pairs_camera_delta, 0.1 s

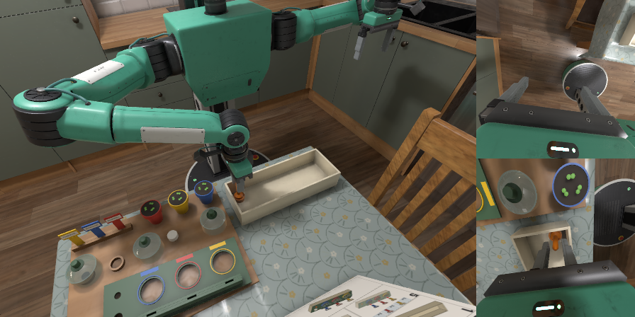R -1 75 711, 6 70 71, -41 -63 66, 26. L 454 -365 818, 7 70 71, -91 34 -25, 110. Camera 635, -6 -70 -71

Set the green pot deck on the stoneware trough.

R: position x=-5 y=-8 z=-19 | L: position x=+0 y=+0 z=+0
